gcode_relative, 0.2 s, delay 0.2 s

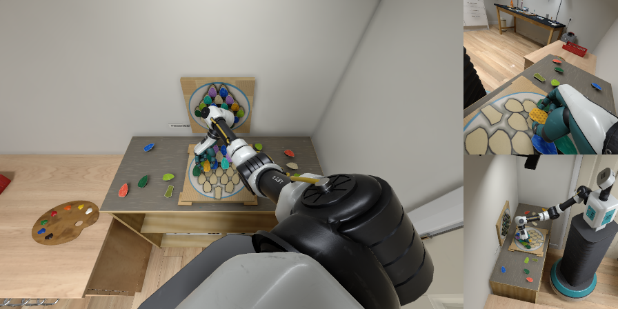R 474 -265 70, -35 14 -93, 43 90 -2, 15, tips 14 27 124, 15 69 125, 7 44 67, -10 42 60, -22 40 55. Base. Head -40 52. Camera 51 -52 746, 47 -39 -79, -64 -77 0

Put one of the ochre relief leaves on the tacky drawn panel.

G91 G1 X-0.3 Y-0.1 Z-0.3 A0.0 B0.0 C0.0 S0.2
